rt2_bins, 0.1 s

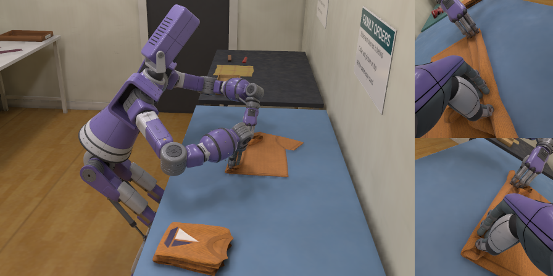R 450 -153 824, -14 0 -99, 0 100 0, 6, tips 15 36 124, 21 58 125, 4 57 125, -13 58 122. L 499 138 824, -12 0 -99, 0 100 0, 20, tips 15 -29 124, 21 -65 125, 4 -64 125, -12 -65 122. Base. Camera 529 -1819 1720, -10 90 -42, 99 11 0

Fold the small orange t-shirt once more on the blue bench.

0 134 124 128 128 128 128 239 128 128 128 128 128 128 128 128 128 128 128 128 136 128 128 128 126 128 201 128 128 128 128 128 128 128 128 128 128 128 128 128 128 128
